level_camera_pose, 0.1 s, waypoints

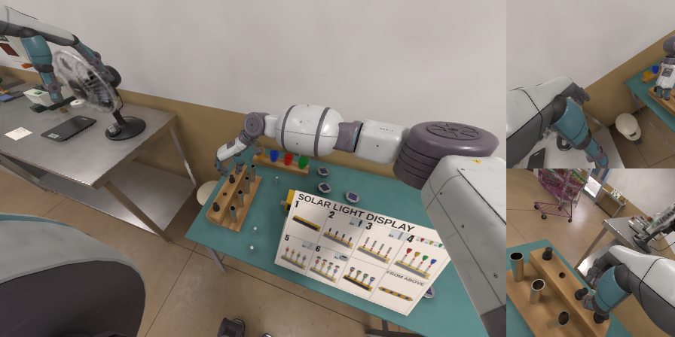R -95 558 474, 0 100 0, -100 0 -1, 30, tips 21 32 153, 34 83 155, 9 83 155. L -462 194 476, 0 100 0, -35 0 -94, 119, tips 21 14 152, 30 -130 154, 6 -130 154. Base. Camera 691, 0 75 66, 100 0 0
R476640368500600500400500499030t500500500i500500500m500500500 L384548369500600500465500406119t500500500i500500500m500500500 B500500500

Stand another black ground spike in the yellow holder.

R476642369500600500400500499027t500503500i500497500m501497500 L385549369500600500465500406119
